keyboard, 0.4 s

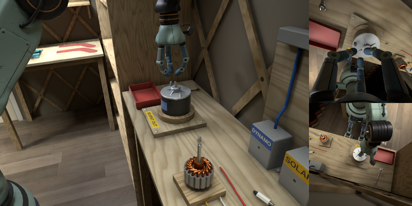R 41 274 710, 2 100 -8, 17 -8 -98, 21, tips 0 -18 146, 16 9 146, -16 9 147. Base. Camera 442, -3 48 88, 100 6 0

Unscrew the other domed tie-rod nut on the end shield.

> a5 f20 w12 e19 l2
